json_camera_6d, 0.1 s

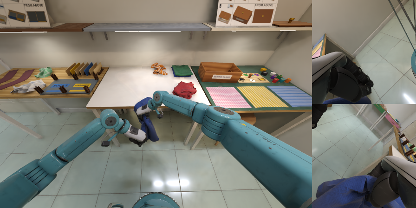R -77 104 669, 1 69 73, -100 -6 6, 0, tips -5 46 118, 19 35 119, 8 49 126. L -87 210 549, 0 70 72, -100 -5 4, 0, tips 13 -42 123, 23 -49 125, 4 -51 126. Base. Head -1 46. Camera 1339, 0 -70 -72
{"right": {"position": [-0.077, 0.104, 0.669], "rotation": [-0.081, 0.724, -0.684, -0.997, -0.055, 0.060], "gripper": 0.000, "thumb": [-0.005, 0.046, 0.118], "index": [0.019, 0.035, 0.119], "middle": [0.008, 0.049, 0.126]}, "left": {"position": [-0.087, 0.210, 0.549], "rotation": [-0.061, 0.717, -0.694, -0.998, -0.045, 0.040], "gripper": 0.000, "thumb": [0.013, -0.042, 0.123], "index": [0.023, -0.049, 0.125], "middle": [0.004, -0.051, 0.126]}, "base": [0.000, 0.000, 0.000], "head": [-0.017, 0.800]}

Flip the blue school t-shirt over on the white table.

{"right": {"position": [-0.080, 0.108, 0.665], "rotation": [-0.072, 0.722, -0.688, -0.997, -0.050, 0.053], "gripper": 0.000, "thumb": [0.018, 0.068, 0.110], "index": [0.018, 0.027, 0.114], "middle": [0.005, 0.038, 0.119]}, "left": {"position": [-0.103, 0.198, 0.544], "rotation": [-0.015, 0.718, -0.695, -1.000, -0.013, 0.008], "gripper": 0.043, "thumb": [0.014, -0.009, 0.125], "index": [0.025, -0.083, 0.128], "middle": [0.004, -0.080, 0.127]}, "base": [0.000, 0.000, 0.000], "head": [-0.017, 0.800]}
